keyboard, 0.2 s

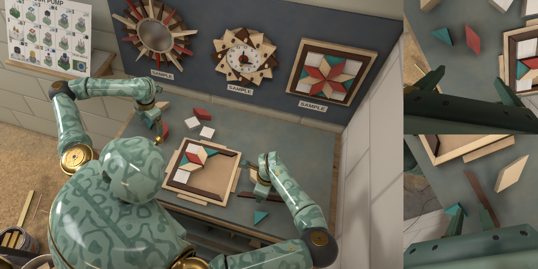R 224 1033 523, 0 100 0, 41 0 91, 34. L -202 981 812, 0 100 0, 72 0 -69, 110. Base. Camera 1136, 1 79 61, 100 -1 0

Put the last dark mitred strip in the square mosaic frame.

R> d6 f23 w16 q8
